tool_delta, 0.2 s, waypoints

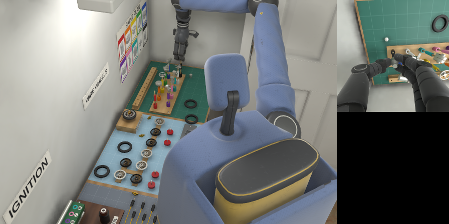R 79 1117 1720, -1 100 -3, -37 -3 -93, 5, tips 0 -14 175, 15 12 177, -15 15 178. Base. Camera 1249, 1 66 75, 100 -1 0

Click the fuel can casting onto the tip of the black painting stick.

R499499505500500500495t500508497i500494498m500491497 B500500500
